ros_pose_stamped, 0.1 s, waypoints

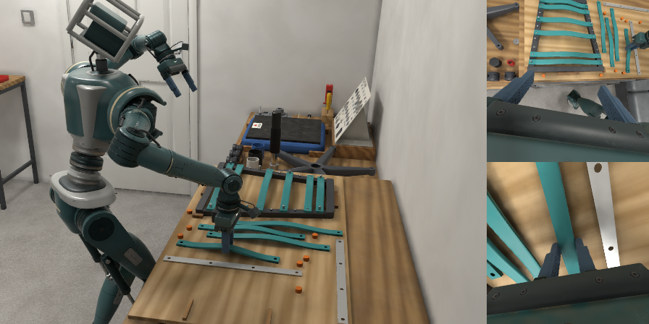R 150 -559 836, 0 0 -100, -79 -62 0, 25. L 323 -36 1160, 26 -54 -80, -86 -51 7, 110. Base. Camera -603 -1615 1641, 56 74 -38, 80 -60 3
right_pose: {position: {x: 0.1499, y: -0.5592, z: 0.8357}, orientation: {x: 0.899, y: -0.437, z: 0.000, w: 0.000}}
right_gripper: {position: 0.0255}
left_pose: {position: {x: 0.3229, y: -0.0365, z: 1.1602}, orientation: {x: 0.828, y: -0.462, z: 0.258, w: 0.184}}
left_gripper: {position: 0.1100}
base: {forward: 0.0000, left: 0.0000, turn_left: 0.000}

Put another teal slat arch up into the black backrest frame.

right_pose: {position: {x: 0.1520, y: -0.5583, z: 0.8677}, orientation: {x: 0.899, y: -0.438, z: 0.000, w: 0.000}}
right_gripper: {position: 0.0000}
left_pose: {position: {x: 0.3229, y: -0.0364, z: 1.1599}, orientation: {x: 0.828, y: -0.462, z: 0.258, w: 0.184}}
base: {forward: 0.0002, left: 0.0002, turn_left: 0.000}
